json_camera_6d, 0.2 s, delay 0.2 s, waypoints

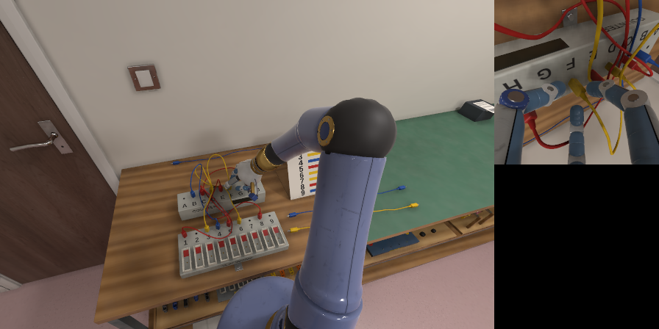R -50 70 807, -55 42 72, -75 -63 -20, 28, tips 0 -23 147, 19 11 147, -18 11 146. Base. Head -15 44. Camera 1509, 0 -72 -69
{"arm": {"position": [-0.050, 0.070, 0.807], "rotation": [-0.367, 0.653, -0.663, -0.750, -0.629, -0.204], "gripper": 0.028, "thumb": [0.000, -0.023, 0.147], "index": [0.019, 0.011, 0.147], "middle": [-0.018, 0.011, 0.146]}, "base": [0.000, 0.000, 0.000], "head": [-0.264, 0.767]}

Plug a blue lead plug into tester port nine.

{"arm": {"position": [-0.030, 0.041, 0.779], "rotation": [-0.365, 0.649, -0.667, -0.745, -0.634, -0.209], "gripper": 0.038, "thumb": [0.000, -0.027, 0.147], "index": [0.023, 0.014, 0.147], "middle": [-0.023, 0.014, 0.147]}, "base": [0.000, 0.000, 0.000], "head": [-0.264, 0.766]}
